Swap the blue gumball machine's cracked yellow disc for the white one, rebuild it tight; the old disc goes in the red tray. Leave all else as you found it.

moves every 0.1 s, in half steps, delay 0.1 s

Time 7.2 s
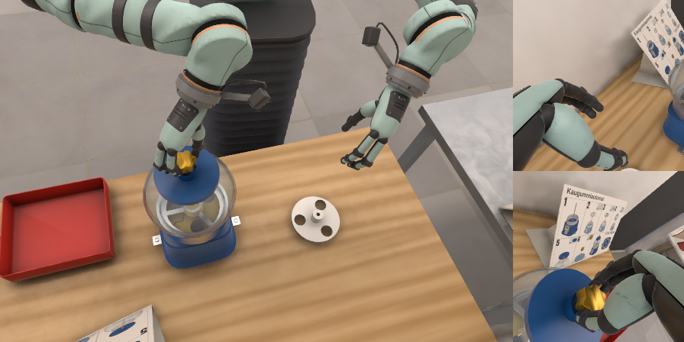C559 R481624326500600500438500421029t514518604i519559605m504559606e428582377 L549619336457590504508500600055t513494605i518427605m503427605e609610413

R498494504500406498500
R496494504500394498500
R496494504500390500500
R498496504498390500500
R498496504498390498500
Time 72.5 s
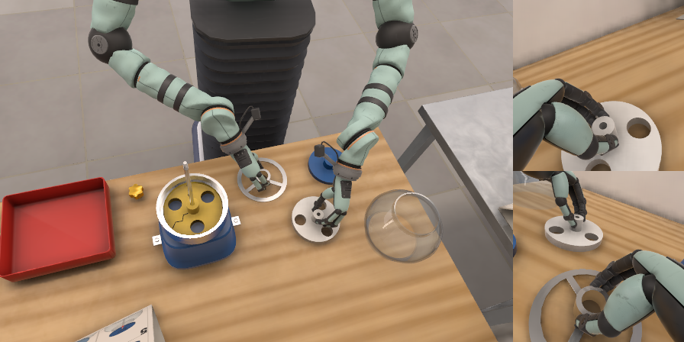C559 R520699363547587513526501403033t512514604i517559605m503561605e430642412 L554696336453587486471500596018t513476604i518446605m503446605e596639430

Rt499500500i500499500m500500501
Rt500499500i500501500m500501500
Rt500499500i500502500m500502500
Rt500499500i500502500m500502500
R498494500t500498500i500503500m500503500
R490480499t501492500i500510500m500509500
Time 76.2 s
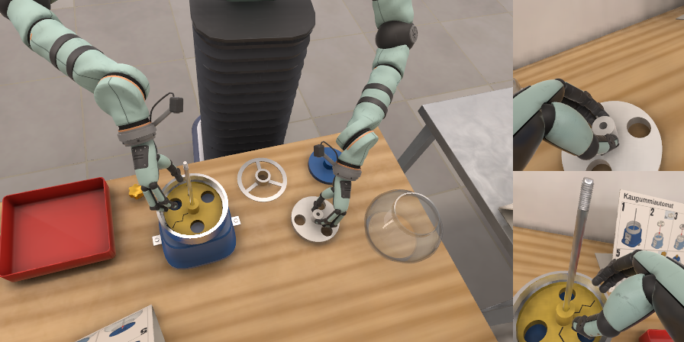C559 R474654327548587493486500401044t513511605i517567605m503567605e400611403 L553696336453587486471500596018t513476604i518446605m503446605e596639430

R518528501t500503500i500497500m500498500
R526540500t500505500i500495500m500495500
R528544498i500495500
R524538498t500505500i500495500m500495500
R518528501t500504500i500494500m500496500
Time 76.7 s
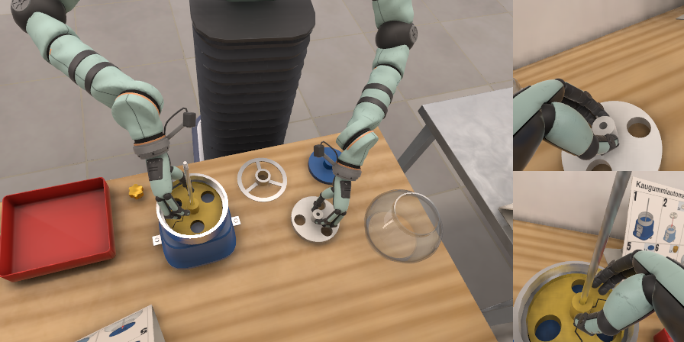C559 R480665326548587494486501401034t513516605i517562606m503562605e406619402 L553696335453587486471500596018t513476604i518446605m503446605e596639430

R510514503t500504500i500494500m500496500
Rt500504500i500494500m500496500
R500498502t500504500i500494500m500496500
Rt500505500i500494500m500496500
Rt500505500i500500499m500496501
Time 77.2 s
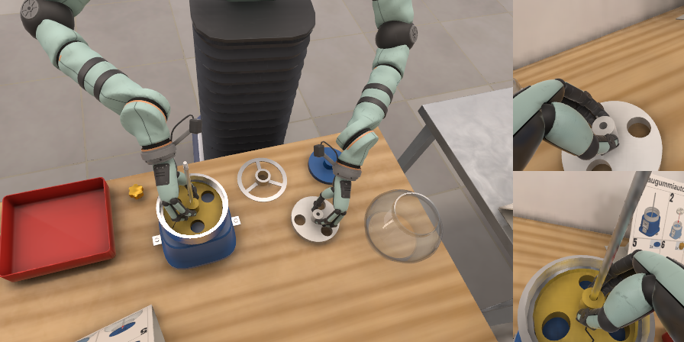C559 R481667326548587493486500401022t513521605i518555606m503556605e408620402 L553696336453587486471500596018t513476604i518446605m503446605e596639430

Rt500500499m500496500
Rt500501499i500498499m500499500
Rt500507498i500492499m500499499
R502494502t500511498i500490499m500498499e500494494
R502478504t501512498i500490498m500497499e495486492
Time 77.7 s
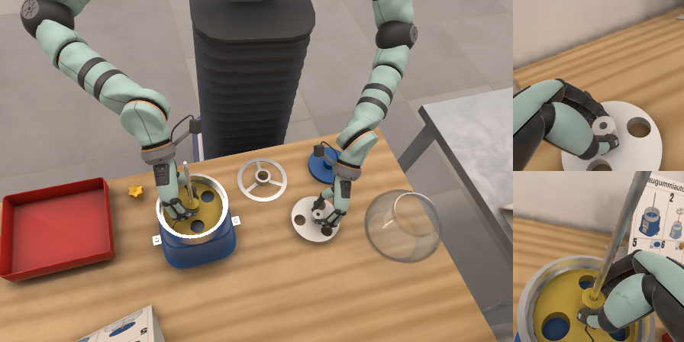C559 R481667326548587493486500401020t513522604i518554606m503555605e408620402 L553696335453587486471500596018t513476604i518446605m503446605e596639430

R500456504t501512497m500496498 L500492502
R500430502t502513497i499490497 L500476502
R500410502t503514496i499489496 L498456502
R500398502t503515496i499488496m501496499 L490430499500504500500
R500398502t503517495i499487496 L478408496500508500500e521474479
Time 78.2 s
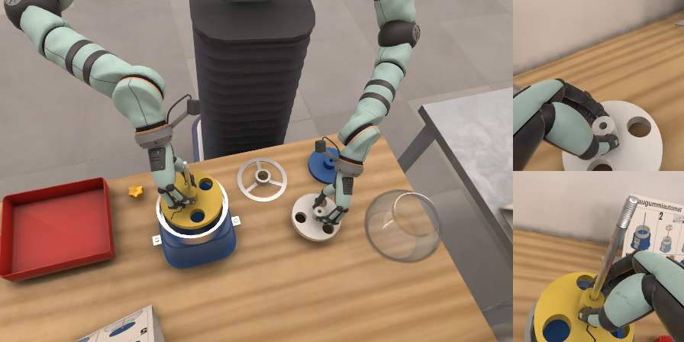C559 R481648326548587493485500401018t512523604i518553606m503554605e404611399 L552687335453587486472500596018t513476604i518446605m503446605e598638430

R500398502500500500500 L467398492500510500500e516468469
R500398502 L461396491500510500500e507468463
R500400502i499487495 L457396489500510500500
R502406502 L453396489500510500500
R500418502 L449398492500510502500
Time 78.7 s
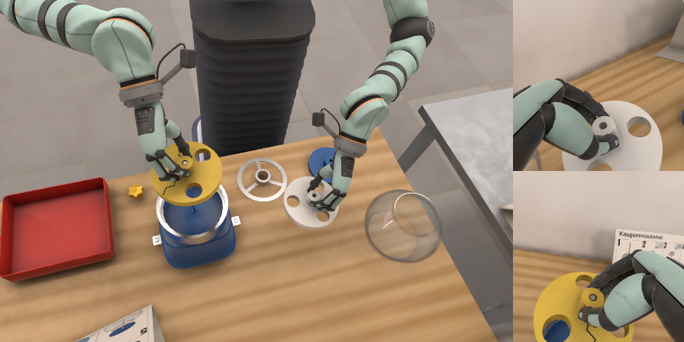C559 R481622326548587493485500401018t512523604i518553606m504554605e402597394 L541660332452587490480500598017t514476604i518446605m503446605e600629421

R498430502 L445400492500510502500
R486444503500506500500 L443402492500510500500
R470458504500512500500 L439404490500510500500
R446476504500518500500 L435406490500510500500
R424496503500522500500t504517495 L431408493500510500500
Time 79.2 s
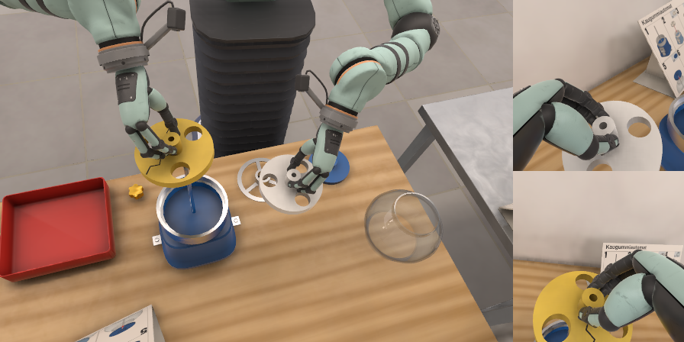C559 R474609326548587489477500403018t512523604i518553606m504554605e398588396 L525634329451587495489500599017t514476604i518446605m503446605e592618408

R410518502500522500500 L429412493500510500500
R404534501500520500500 L425416493500510500500
R406546501500518500500 L419424496498512502500
R410554500500516502500 L416430496498512502500
R414558502500514502500 L412442496500514500500e436432468
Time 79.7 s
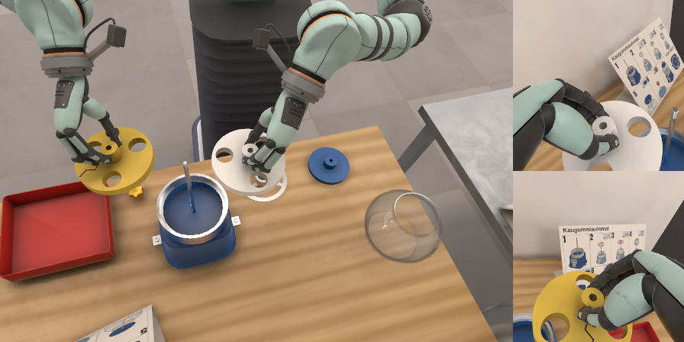C559 R448620325545587481460501408018t513523604i518553606m504554605e386587410 L503613327450587500500500600017t514476604i518446605m503446605e576603396

R416562502500514500500 L412456498500514500500e438430474
R420566502500514500500 L422476499498514500500e439454486
R424570501500514502500 L436498500498514500500
R428574501500514502500 L458518503498510502500
R430576501498514500500 L478528504
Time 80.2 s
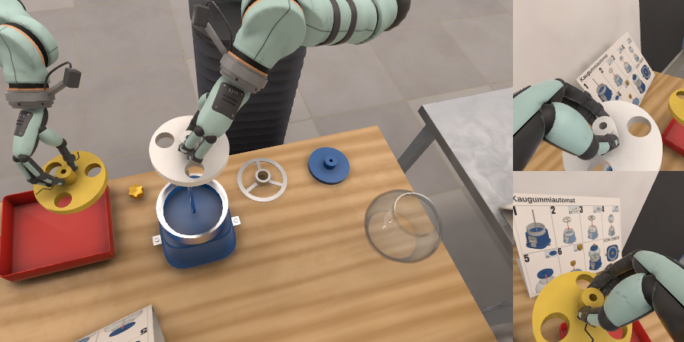C559 R425640325542587475448501414018t513523604i518553606m504554605e382591420 L482610326451587507513499599017t514476604i518446605m503446605e562593393

R434578501498516502500 L492528503
R438580500500516502500e505538508 L500524504
R440584502500516500500e510544503 L504514504
R446586502500516500500e514554503
R460584501e520556499
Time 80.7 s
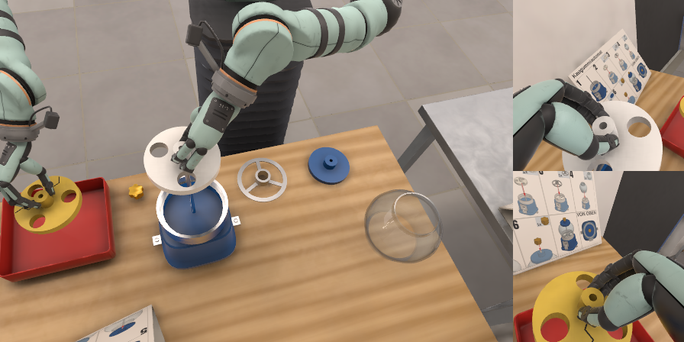C559 R408664324538587470437501423018t513523604i518553606m504554605e383602423 L481615326451587507513500599017t514476604i518446605m503446605e561596394

R474576502498504502500e522552494 L502496504
R490556503e520540495
R500540502500502500500
R504518502500502500500
Lt500485495i498509497m501506498
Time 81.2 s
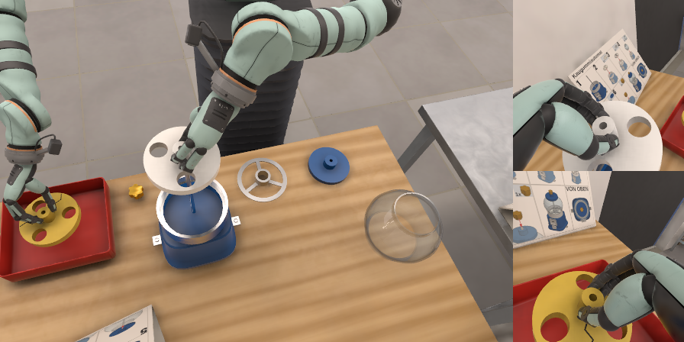C559 R404679324538587469435501424018t513523605i518553606m504554605e387611422 L481616326451587507513500599017t514476604i518446605m503446605e561596394

hold
hold
hold
hold
Li500508498m500506498
L504496504
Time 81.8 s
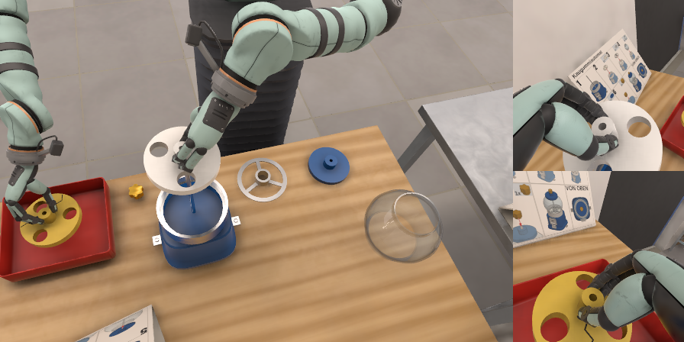C559 R404679324537587469435501424018t513523605i518553606m504554605e387612422 L481616326451587507513500599018t513476604i517446605m504446605e561596394

hold
hold
hold
L502496506500500496500
L500498506495500492500
Rt504517495 L500500506495500492500
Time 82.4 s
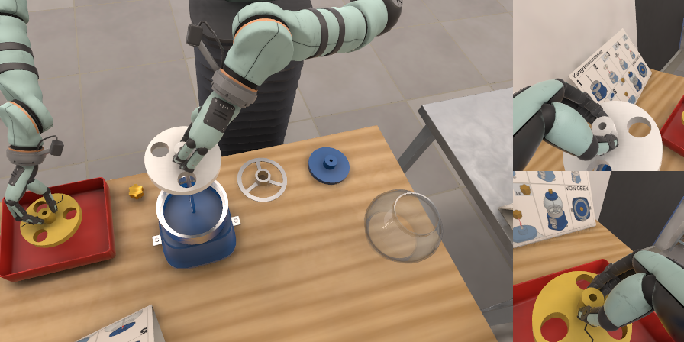C559 R404679324537587469435501424018t513523605i518553606m504554605e387612422 L481616326453588506513500599018t513476604i517446605m504445605e561596394

L500502506
L502504504
L504504504
L502504504
L502504502
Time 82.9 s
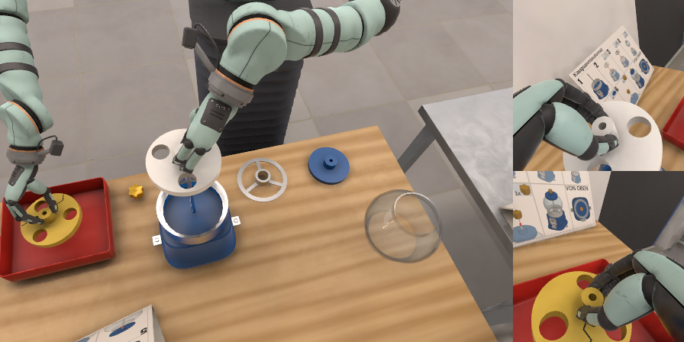C559 R404679324537587469435501424018t515522605i518553606m504553605e387612422 L481618326455589505513501599018t513476604i517446605m504445605e561597394

L502504504
hold
L502496504
hold
hold
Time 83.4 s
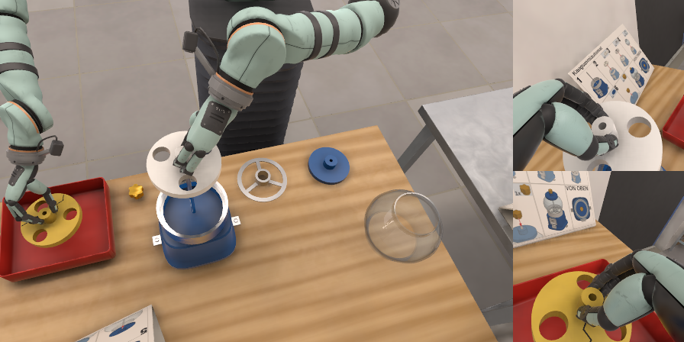C559 R404679324537587469435501424018t515522605i518553606m504553605e387612422 L481619326455589505513501599018t513476604i517446605m504445605e561597394

R502510502500500502500 L502512504
R502526502502500504500 L502534504
R502538502503500508500 L502556504
R502546502503500508500 L502572502
R500540502502500506500t501517495 L502578502
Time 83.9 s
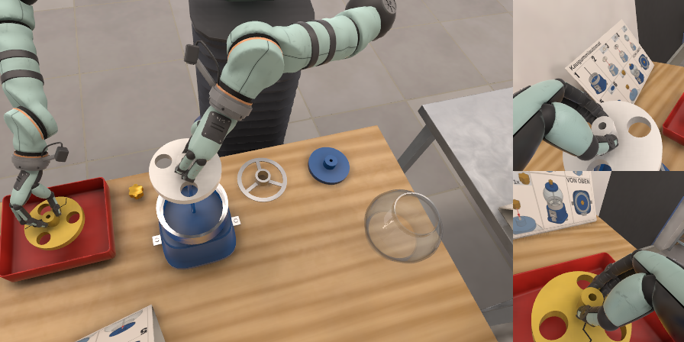C559 R404687324534589470435499424018t515522605i518553606m504553605e391617420 L481629326455589505513501599018t513476604i517446605m504445605e560604396

R502528502500500506500 L502582504
R502520504 L502582504
R500514504 L502580504
L502578504
L502574506t502485496e481512509
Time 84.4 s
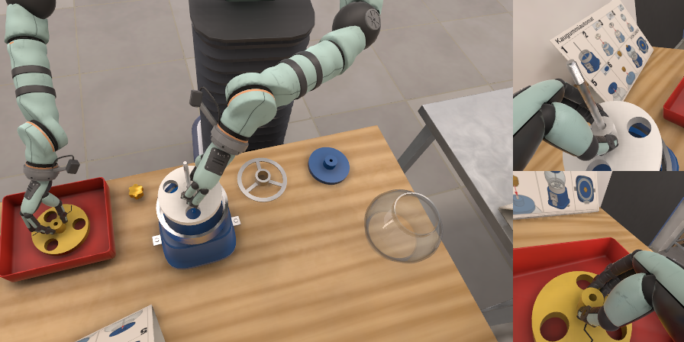C559 R404695324531590471435498424018t514523605i518553606m504553605e395621420 L481653326455589505513501599018t513476604i517446605m504445605e556613401

R502496504 L502558504e484498501
L502538504e486494499
L502524504e488494499
L502514504e488494499
L502504504
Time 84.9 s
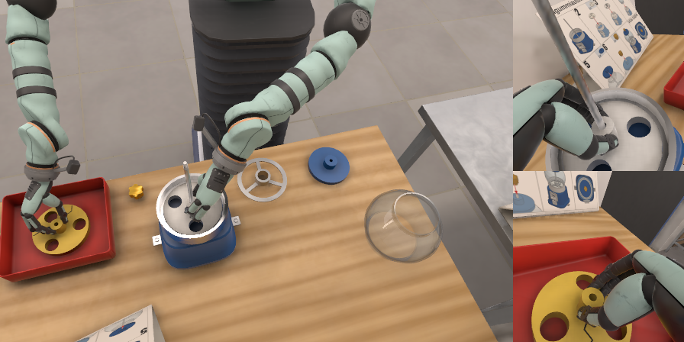C559 R404695324531590471435498424018t514523605i518553606m504553605e394621420 L481666326455589505513501599018t513476604i517446605m504445605e554612401

L502498504
hold
hold
Rt501509498i499493498m500498499 L502496504498498500500t501493498i500505499m500504499
R502496502500498500500t500501500i500499500m500499500 Lt500501500i500501500m500501500
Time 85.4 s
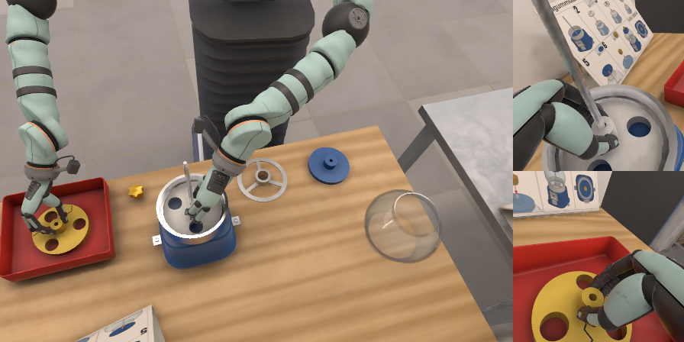C559 R404695324531590471435498424018t514522605i518553606m504553605e394621420 L481667326455589504512502599018t513476604i517446605m504445605e554612401

Rt500499500i500501500m500501500 Li500499500m500499500
Rt500498500i500502500m500502500 Lt500501500i500498500m500498500
Rt500498500i500502500m500503500 Lt500502500i500498500m500497500
R500494502t500498500i500503500m500503500 L504494504t500502500i500497500m500497500e499490492
R496480506t500493499i500509499m500508500 L510480501t500509500i500492500m500492500e515482489
R493464513t500490499i500512499m500511500 L518464501t500511500i500489500m500489500
